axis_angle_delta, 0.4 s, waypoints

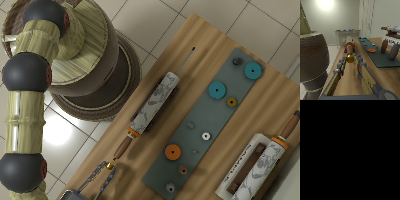R 408 -287 71, 3 98 -22, 100 -4 0, 26. Base. Camera 467 -99 1352, -6 7 -100, 83 56 -1

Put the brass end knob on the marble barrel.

position: 0.0 1.2 -0.4; rotation: 0.91 -0.23 -0.35 0.1; gripper: 1.8
